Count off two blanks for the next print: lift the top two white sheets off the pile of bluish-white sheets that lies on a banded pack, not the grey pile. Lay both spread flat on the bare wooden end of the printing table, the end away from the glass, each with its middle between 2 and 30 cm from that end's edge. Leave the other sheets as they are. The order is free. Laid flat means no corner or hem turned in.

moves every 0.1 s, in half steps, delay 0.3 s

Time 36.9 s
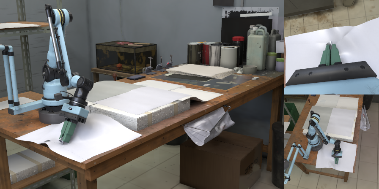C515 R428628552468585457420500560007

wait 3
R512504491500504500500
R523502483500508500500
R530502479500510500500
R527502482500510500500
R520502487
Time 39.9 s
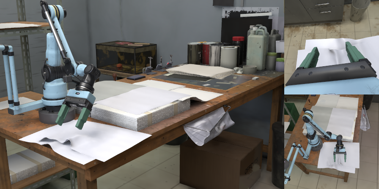C515 R435609546468572439412501547083

R546436494488464503500
R546440496488464503500
R542448497488468503500
R534458498490476502500
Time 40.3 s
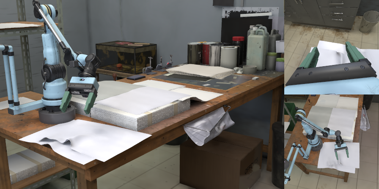C515 R442595545480564426404501526083

R520474498494486501500
hold
hold
hold
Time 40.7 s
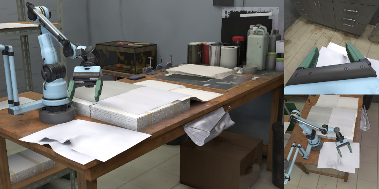C515 R450585544496558419400500505083

R488526503508510498496
R475550506516520496489
R465568508523528493500
R461572509525532492482
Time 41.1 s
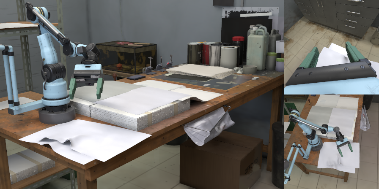C515 R451584544498558418400500503083

R461576509525534492500
R461576509525534494494
R463576510527532494500
R463574510527532492495
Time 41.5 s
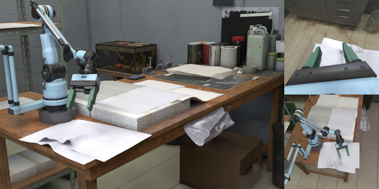C515 R444597545486569429403503522065

R467566509523530493500
R473554508520524496500
R485532505512514497500
hold
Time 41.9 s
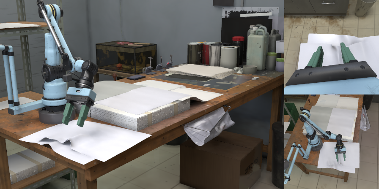C515 R437611547476581446410502544054

hold
hold
R502516502
R504532501
